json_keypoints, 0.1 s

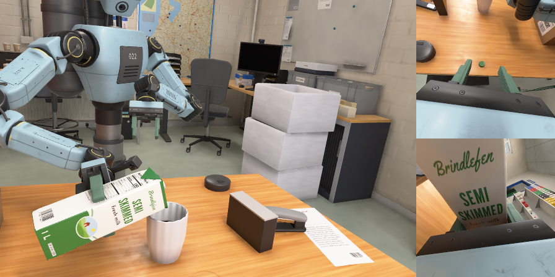R 488 -607 135, 70 -71 -5, -13 -19 97, 66. L 292 -177 148, 42 -64 -65, -84 -54 -1, 60. Camera 834 -1014 445, -35 89 -29, 92 38 9
{"right": {"points": [404.4, -521.9, 140.6, 494.1, -599.0, 92.9, 482.8, -615.8, 176.7]}, "left": {"points": [242.1, -99.8, 225.3, 258.5, -198.1, 147.4, 325.8, -154.9, 148.2]}}

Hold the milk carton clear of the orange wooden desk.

{"right": {"points": [403.6, -521.3, 143.0, 492.5, -599.7, 98.5, 482.6, -614.1, 176.9]}, "left": {"points": [241.7, -99.2, 225.5, 258.1, -197.6, 147.7, 325.4, -154.4, 148.5]}}
